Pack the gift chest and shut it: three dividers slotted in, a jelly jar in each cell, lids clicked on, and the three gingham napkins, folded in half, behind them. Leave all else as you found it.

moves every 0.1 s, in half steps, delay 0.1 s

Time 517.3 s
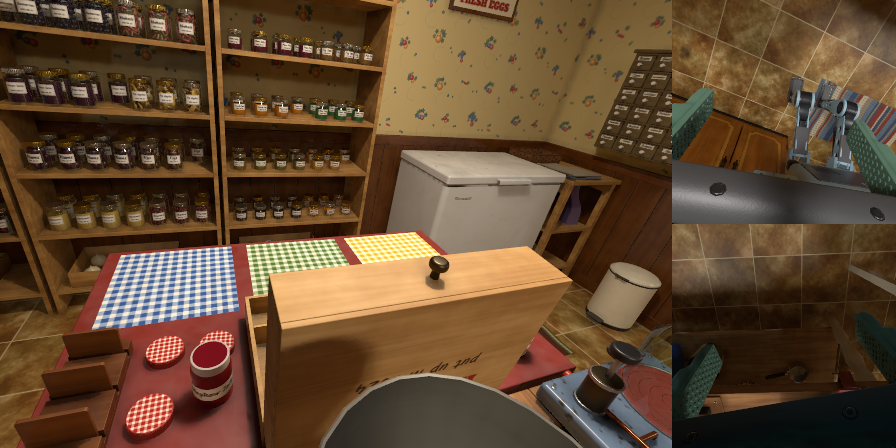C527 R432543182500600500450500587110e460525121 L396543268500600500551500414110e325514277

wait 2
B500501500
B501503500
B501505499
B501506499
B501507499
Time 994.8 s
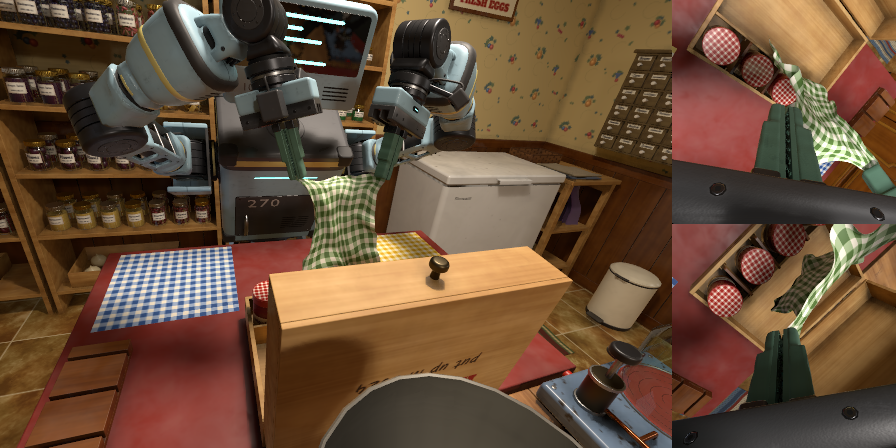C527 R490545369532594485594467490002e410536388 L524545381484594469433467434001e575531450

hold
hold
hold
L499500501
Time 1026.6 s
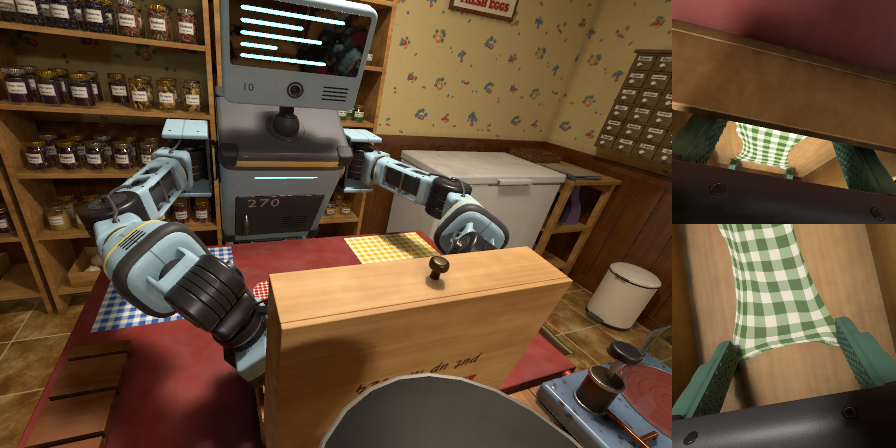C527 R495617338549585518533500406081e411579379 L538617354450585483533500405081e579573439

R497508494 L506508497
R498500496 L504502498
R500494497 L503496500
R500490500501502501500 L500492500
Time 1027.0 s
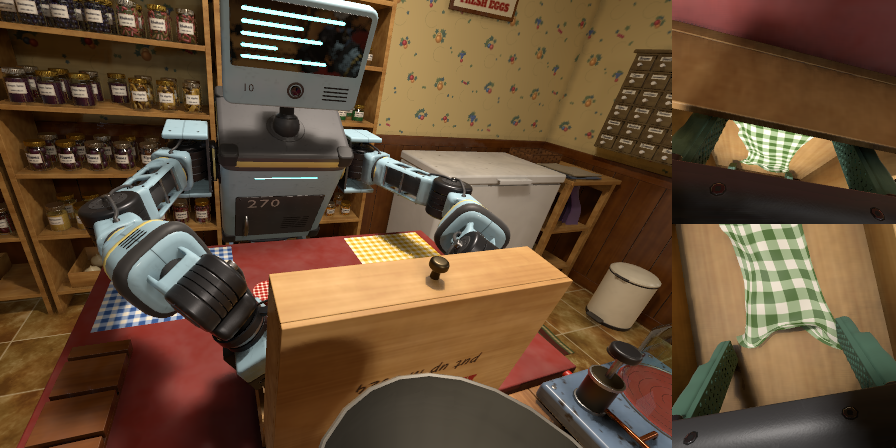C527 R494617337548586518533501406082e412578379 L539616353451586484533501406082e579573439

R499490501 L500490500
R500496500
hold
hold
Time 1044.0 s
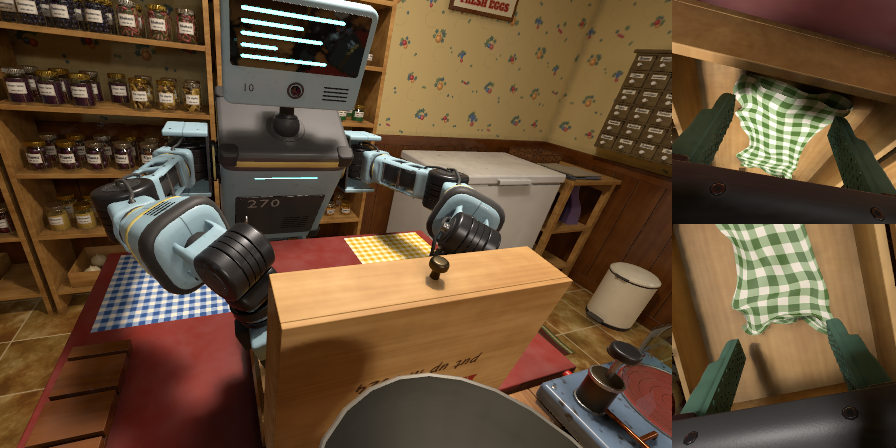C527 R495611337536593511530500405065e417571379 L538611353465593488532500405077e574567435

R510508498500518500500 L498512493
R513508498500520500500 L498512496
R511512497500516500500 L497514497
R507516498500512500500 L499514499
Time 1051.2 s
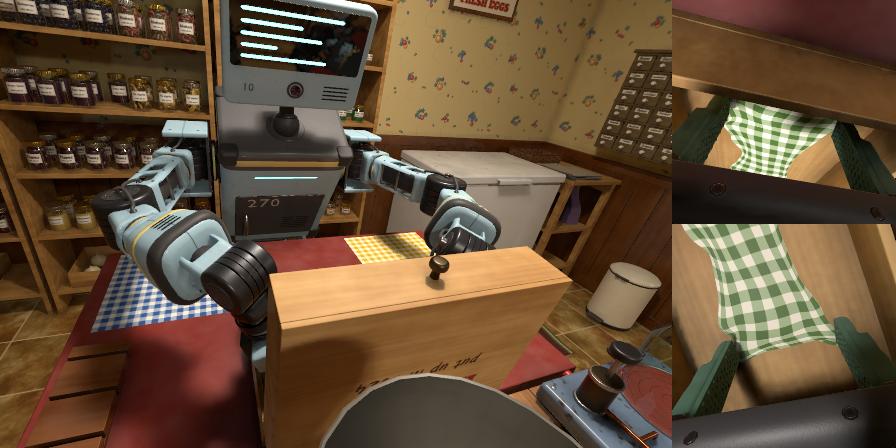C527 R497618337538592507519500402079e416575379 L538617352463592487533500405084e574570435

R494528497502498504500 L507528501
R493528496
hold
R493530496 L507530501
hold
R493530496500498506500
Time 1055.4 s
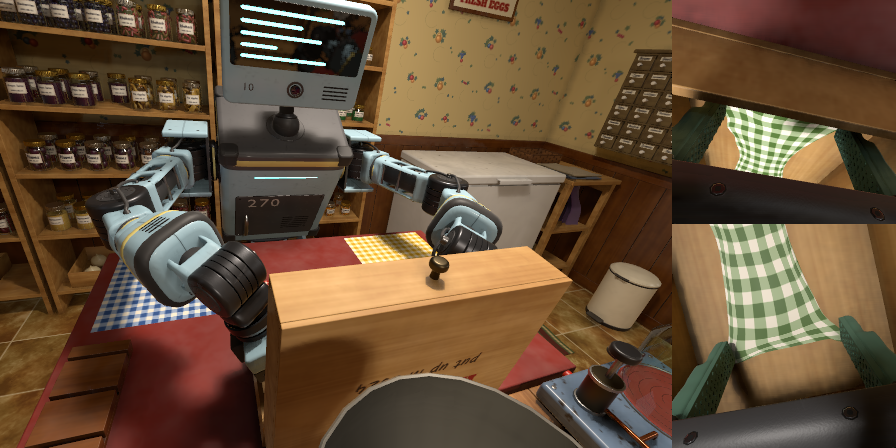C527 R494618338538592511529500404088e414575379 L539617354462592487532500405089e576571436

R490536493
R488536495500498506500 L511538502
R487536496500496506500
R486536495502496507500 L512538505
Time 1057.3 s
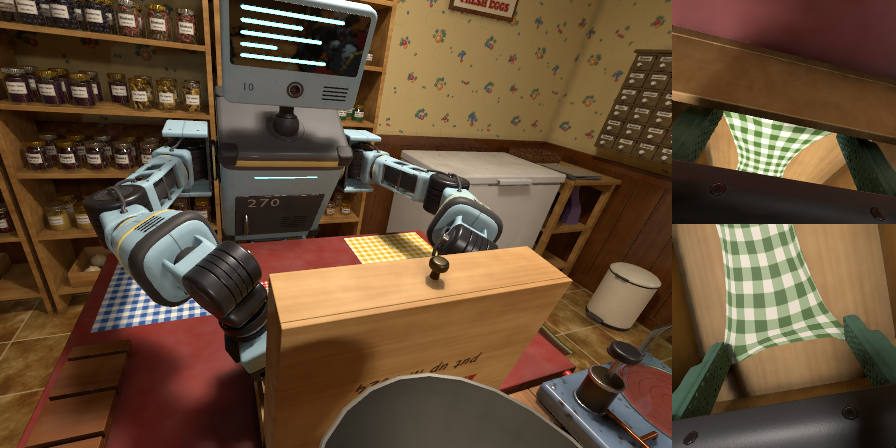C527 R491618338536593513534500406093e414575379 L540617355463592487532500405093e577570437

L517538502507498493500
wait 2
R488538489
L517540502
R487540491500500508500 L517542502507498493500
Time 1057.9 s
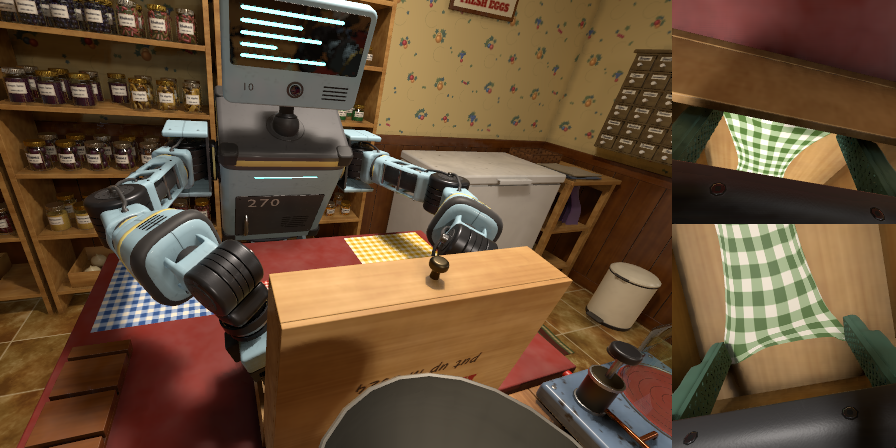C527 R491618338535593512533500406093e414575379 L540617355464593488532500405092e577570437

R485542489 L519544504
R484542488500502511500 L521544503507500490500
R481542488499502513500 L521544503508500488500
R481542488499502513500 L521544503
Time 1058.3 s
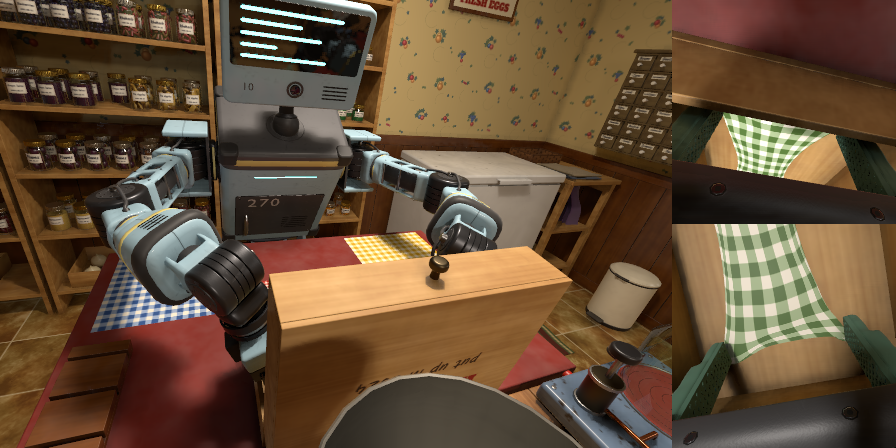C527 R491618338533594512534500406093e414574379 L540617356466594489532500405092e576570436

R480542487499502513500 L524544503507498490500
R480542487 L524544503507498490500
R480542487500502511500
L523542502
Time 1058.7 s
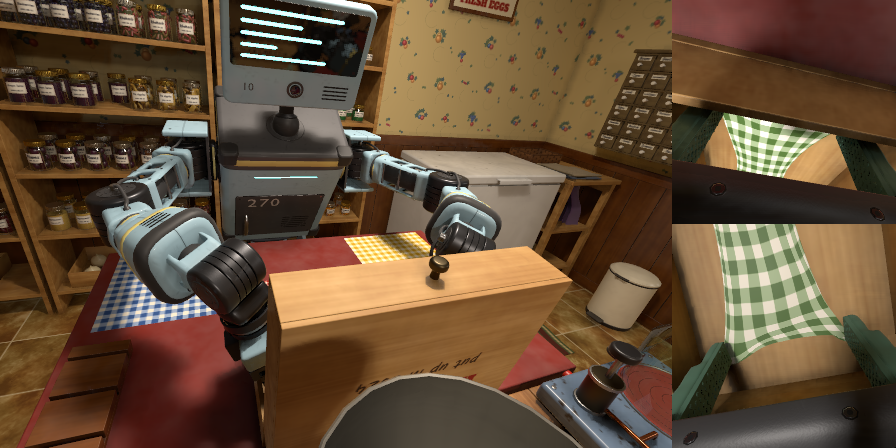C527 R490618338531594511534500406093e414574379 L541617356468594489532500405092e576569436

hold
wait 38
R484538488 L520538502
R487532488 L518534501
R490528490500502508500 L514530499
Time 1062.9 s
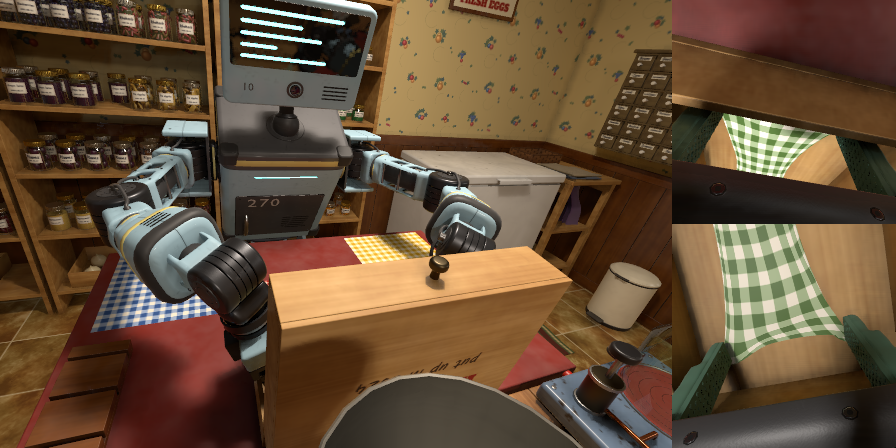C527 R490618338531595511534500406093e415574379 L541617356468594489532500405092e576569436

R495526493 L508528500
R501524496 L504526498
R504524498502502504500 L500524497
R504522498 L497524497504500498500
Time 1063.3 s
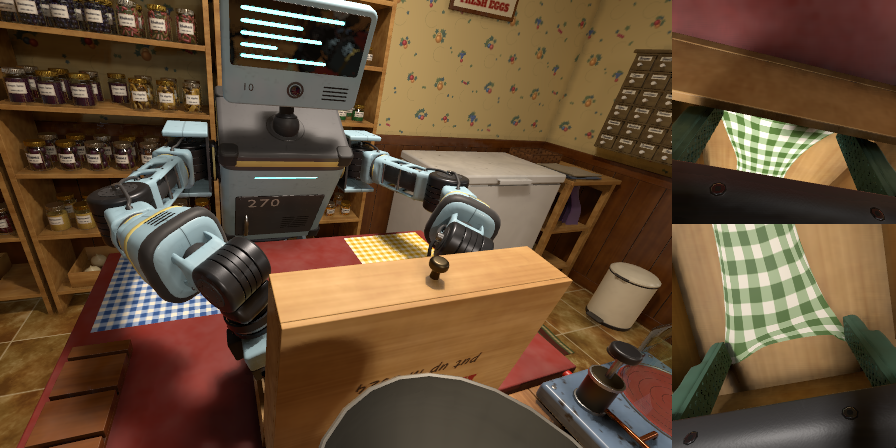C527 R491618338529595510533500406093e415574379 L541617356470595489533500405092e576569436

R503522500503500503500 L497524497
hold
R501522499
hold
hold
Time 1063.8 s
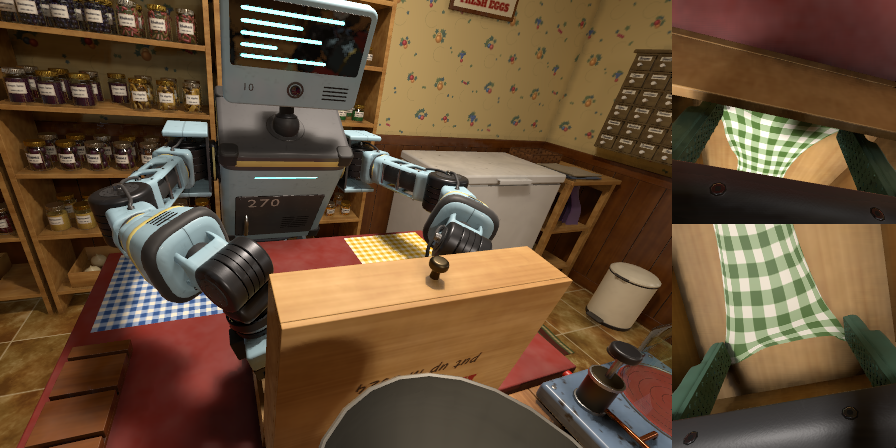C527 R491618338529595510533500406093e416574379 L540617355470595490533500405093e575569436

R501520499503500503495 L500522500503500500495
R501516499 L499518499
R503512500 L500516497
L499512499
R503510503 L497512500
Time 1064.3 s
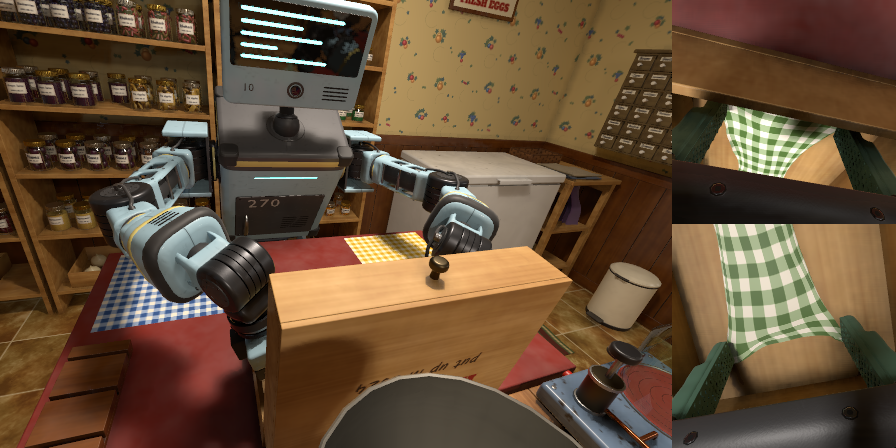C527 R492618338529595510533500406088e416573379 L540617355470595490533500405087e575569436

R506510503 L496510499
R506508503 L496510499
L496510499
hold
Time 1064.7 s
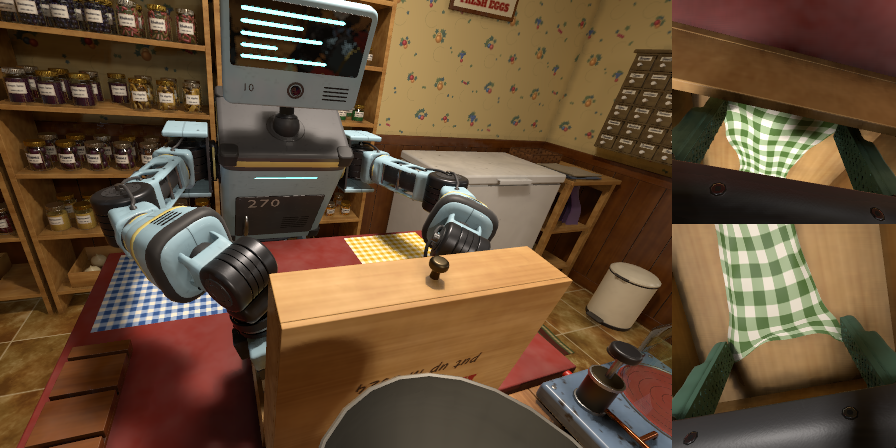C527 R492618338529595510533500405088e417573379 L539617355470595490533500406088e575569435

L497510500
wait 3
R503506503 L499508501
R503504503 L499506501
R501502501 L500504500
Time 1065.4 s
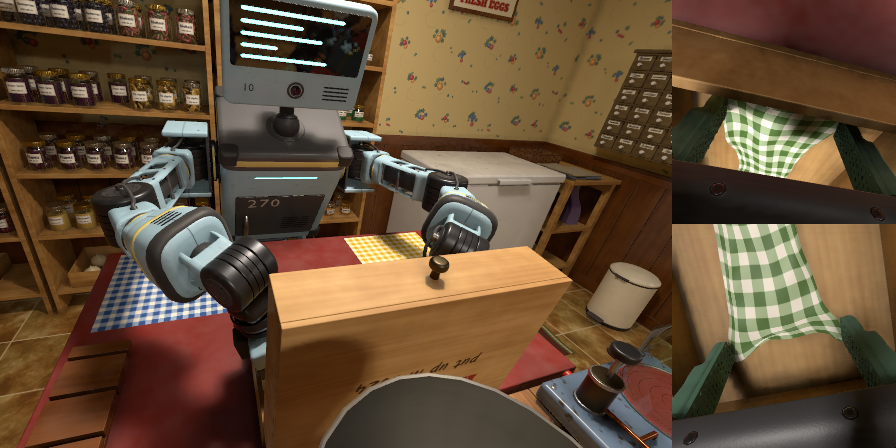C527 R492618338529595510533500405088e417573379 L539617355470595490533500406088e575568435

R500500500501500499500 L500502500
R501498501 L499500501
R500496500 L500496500
R500484500 L500484500
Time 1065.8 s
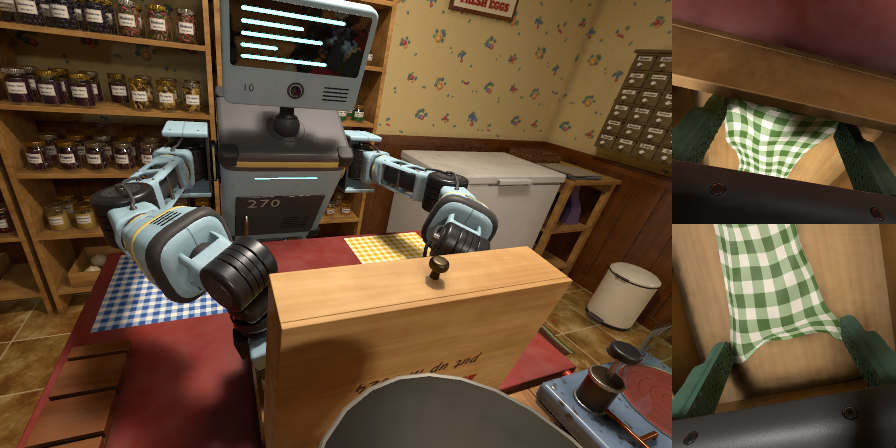C527 R492618338529595511533501405088e417573379 L539617355470595490533501405088e574568435

R499472501 L500472500
R500466503 L500466500
R500468500 L500468500
R500482500 L499482499
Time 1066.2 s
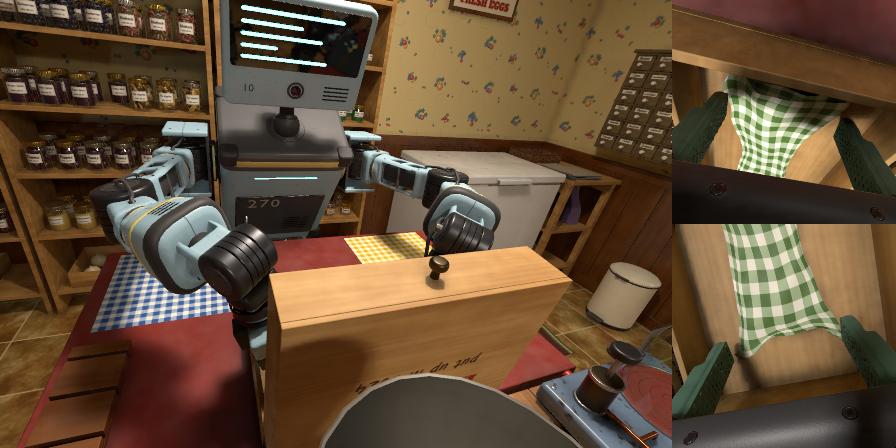C527 R492611338529595511533501405088e417570379 L539611355470595491533501405088e574565435

R500496500
L500500500
hold
R500500500500500500497 L500500500500500500505
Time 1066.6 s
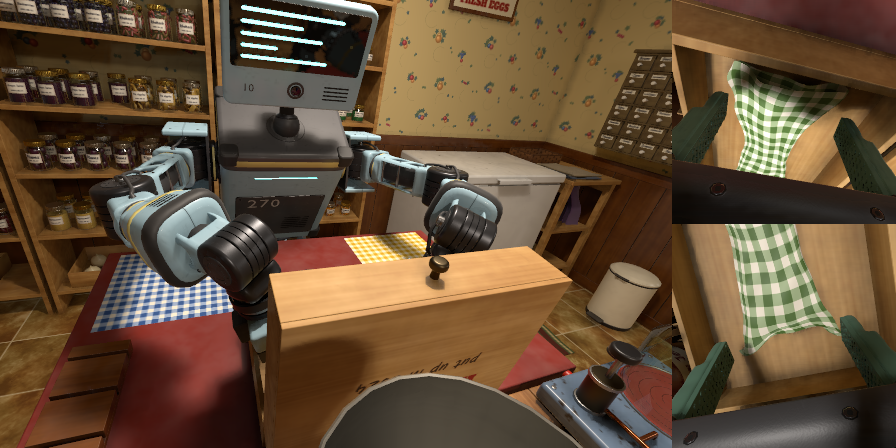C527 R492610338529595511533501405088e417569379 L539609355470595491533501405088e573565435

R501504499 L500506500
R500510497 L501510499
R498518496499500501500 L503516500
R497522494 L503520500
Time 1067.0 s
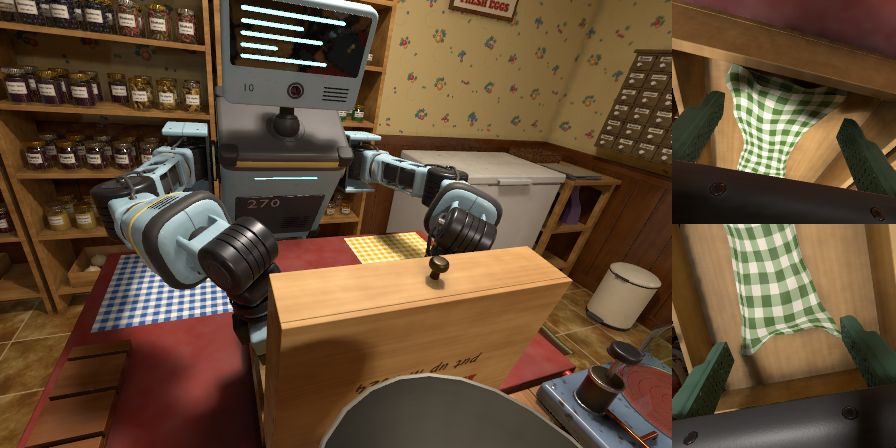C527 R492611338529595511533501406088e418570380 L539610355470595491533501405093e573565435

R498524496 L506524500499502499500
R498522496 L506524500
R498516496499502499500 L503518500
R500512497 L503512500
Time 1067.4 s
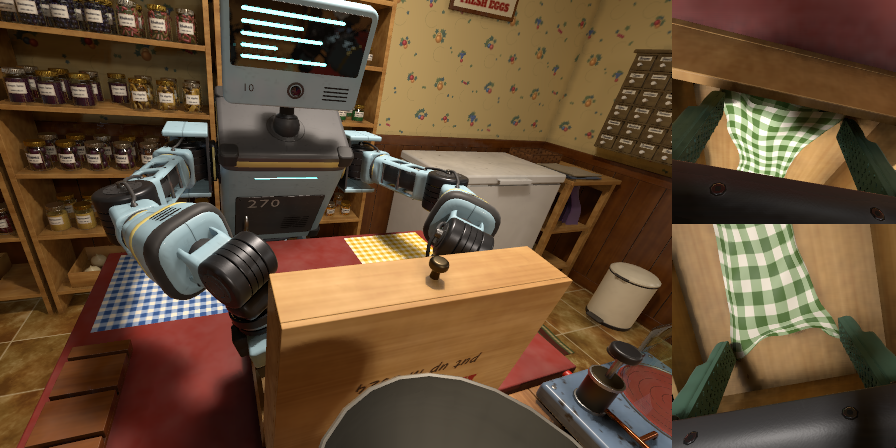C527 R492616337529595510533500405085e418572379 L540615355471595490532500405093e574568435

hold
hold
hold
R499504501 L500504500
R500508500 L500508500
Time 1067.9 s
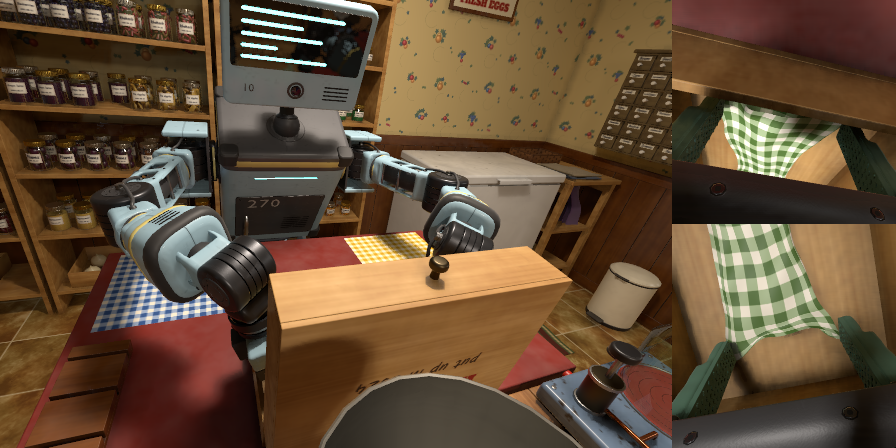C527 R492617337529595510532500405085e417573379 L540616355471595490532500405093e574568435

R500508500 L500512500
R500508500 L500512500
R500512500 L500514500
L500516500
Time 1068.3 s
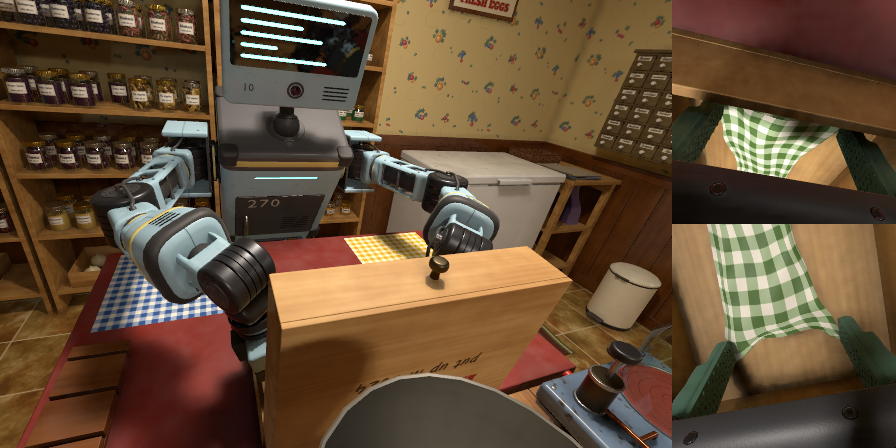C527 R492618337529595510532500405085e417573379 L540617355471595490532500405093e575569435

R501514499
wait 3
R501516499
R500516497500500500509 L500516500501500499506
hold
R499514499
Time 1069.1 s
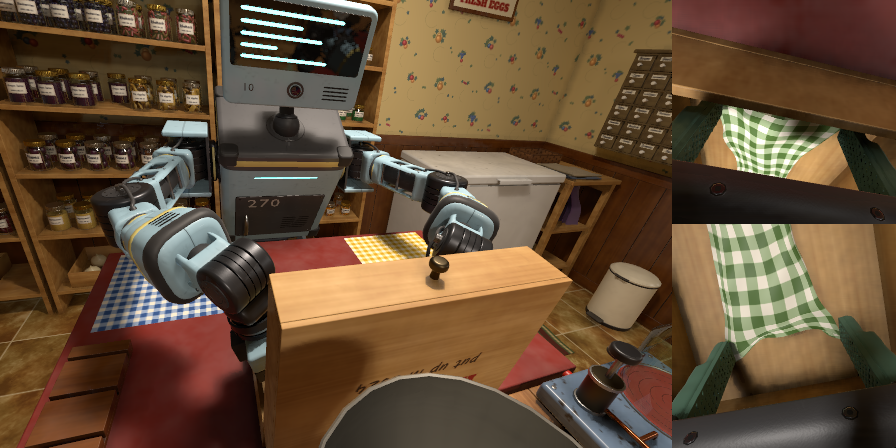C527 R492618337530595510532500405092e417573379 L540617355470595490532500405098e574569435

R499516499500498503500 L503516500
R499516499
hold
hold
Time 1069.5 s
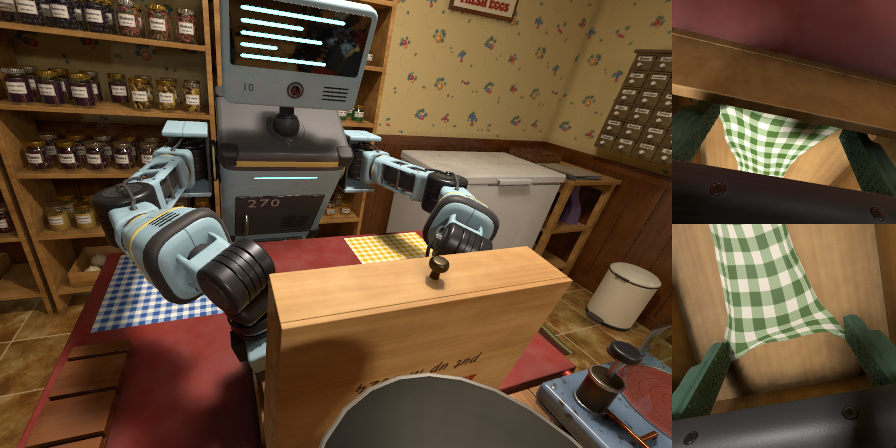C527 R492618337529595510533500405094e417573379 L540617355470595490532500405098e574569435

hold
R497516497501500501509 L503516500501498499507
hold
R496516499 L503518500
L504518501
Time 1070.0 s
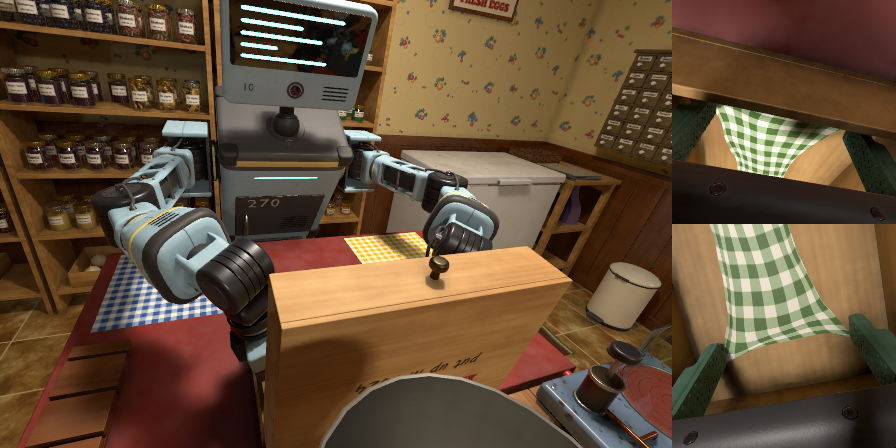C527 R492618337529595510533500405101e417573379 L540617355471595490533500405104e575569435

L504516501503500500500
R496516499
hold
hold
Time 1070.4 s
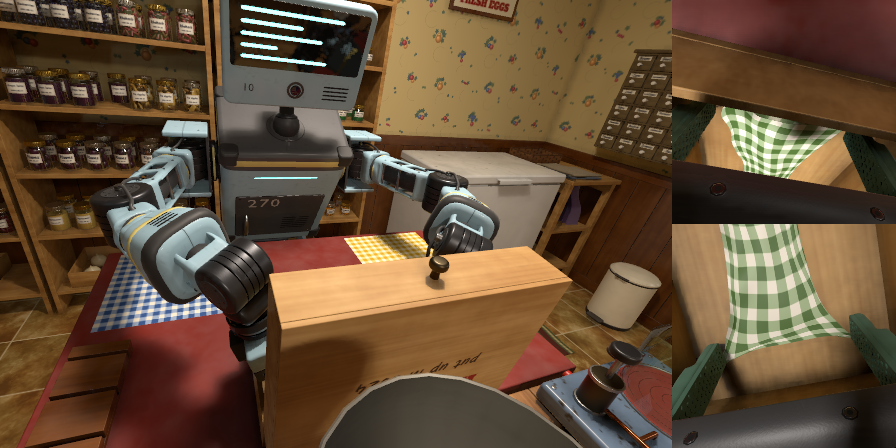C527 R491618337529595510533500405102e416574379 L540617355470595490532500405105e575569436

R497516497500498503500 L504516501
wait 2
L503518500
R497514497 L503516500
R497510497 L503512500
R499508499 L503510500
